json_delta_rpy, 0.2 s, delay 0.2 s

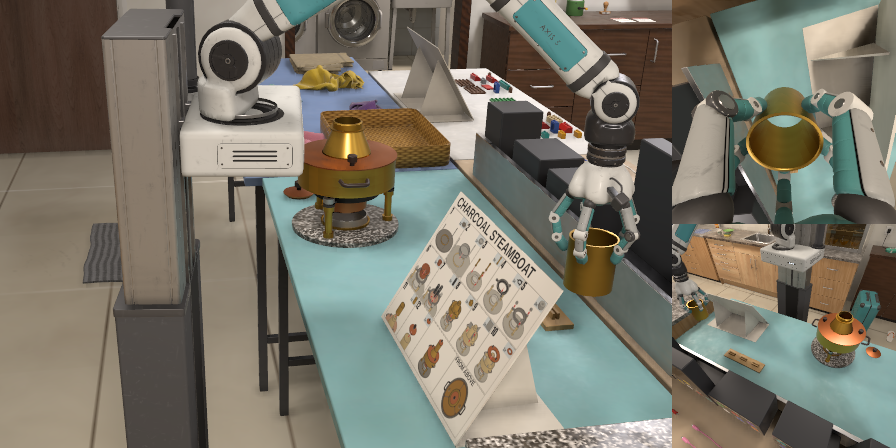R 649 -178 265, 1 -1 -100, -52 85 -1, 75, tips 0 -45 146, 44 -14 146, 27 37 146, -27 37 147, -42 -14 146. Base. Camera 136 -1436 847, 6 92 -39, 100 -6 2

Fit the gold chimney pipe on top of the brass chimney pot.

{"arm": {"position": {"x": -23.0, "y": 45.4, "z": 23.0}, "rotation": {"roll": -0.1, "pitch": 0.0, "yaw": -0.6}, "grip": 0.38}}
